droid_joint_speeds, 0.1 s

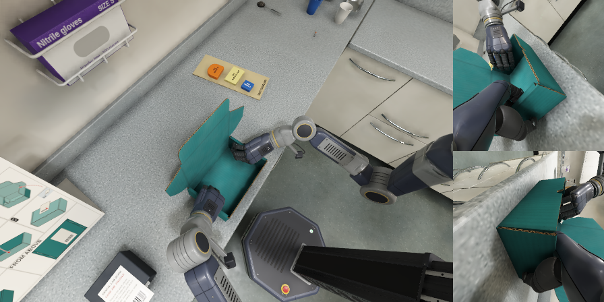R joints 17 2 -18 98 42 -60 -112, 502 -94 25, 72 -2 -69, 2 100 0, 5, tips 9 33 124, 21 54 125, 4 54 124, -12 57 121, -29 52 109. L joints 52 36 -70 90 64 -75 -75, 479 129 37, 27 0 -96, 1 100 1, 11, tips 17 -38 123, 21 -64 124, 4 -64 123, -12 -67 121, -27 -70 109. Torso joints 670. Base. Camera 410 200 694, 18 -37 -91, -83 -55 6

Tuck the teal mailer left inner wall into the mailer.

[0.00, 0.00, 0.00, 0.00, 0.00, 0.00, 0.01, 1.00, 0.000, 0.000, 0.000, 0.001, 0.010, 0.006, 0.000, 0.000, 0.000, 0.000, 0.000, 0.000, 0.000, 0.000, 0.000, 0.50, -0.33, -0.33, 0.35, -0.32, 0.47, -0.49, 1.00, 0.000, 0.000, 0.000, 0.000, 0.000, 0.000, 0.000, 0.000, 0.000, 0.000, 0.000, 0.000, 0.001, 0.012, 0.000, -0.002, 0.000, 0.000, 0.00]
